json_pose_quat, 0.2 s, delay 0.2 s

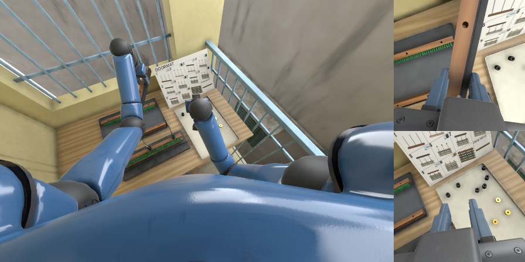R 502 -38 332, 70 2 -71, 3 -100 0, 32. L 695 236 306, 23 -3 -97, -12 -99 0, 34. Base. Camera 93 -6 848, 44 -4 -90, -10 -100 0
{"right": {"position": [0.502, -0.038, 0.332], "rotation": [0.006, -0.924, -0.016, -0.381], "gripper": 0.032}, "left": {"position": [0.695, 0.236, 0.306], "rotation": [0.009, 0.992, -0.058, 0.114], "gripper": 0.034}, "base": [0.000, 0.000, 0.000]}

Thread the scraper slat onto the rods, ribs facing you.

{"right": {"position": [0.501, -0.038, 0.332]}, "left": {"position": [0.702, 0.190, 0.325], "rotation": [0.026, 0.972, -0.206, 0.113], "gripper": 0.000}}
